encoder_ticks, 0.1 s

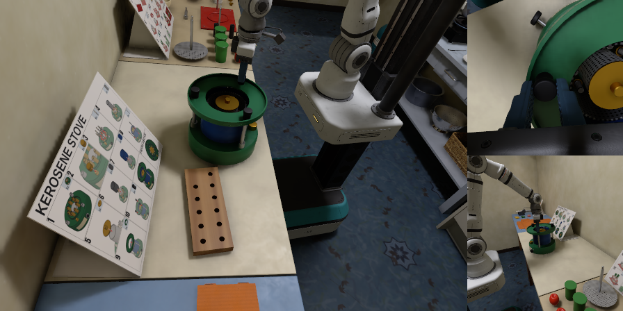R joints -11 10 118 0 51 34, 474 78 210, 1 0 -100, 40 92 0, 24. Torso joints 475. Base. Camera 755 846 722, -25 -63 -73, -96 23 13
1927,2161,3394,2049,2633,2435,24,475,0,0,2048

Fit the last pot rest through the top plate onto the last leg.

1928,2165,3397,2048,2627,2434,35,474,0,0,2048
